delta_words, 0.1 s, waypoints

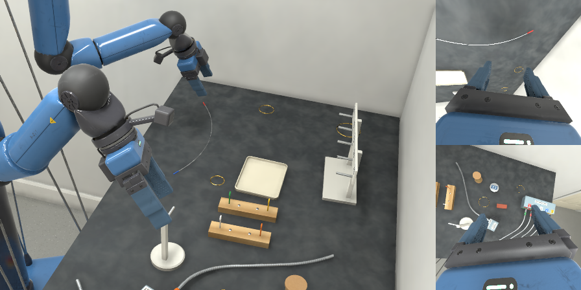R -62 631 650, 53 82 -22, 4 -29 -96, 94. L 0 861 1405, 41 90 17, 18 -26 95, 70. Base. Camera 1006, 3 61 79, 100 -5 0

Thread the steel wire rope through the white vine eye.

R away 1 L left 1 down 11 away 13 tipaway 5 cw 9 tipleft 3 B500500500
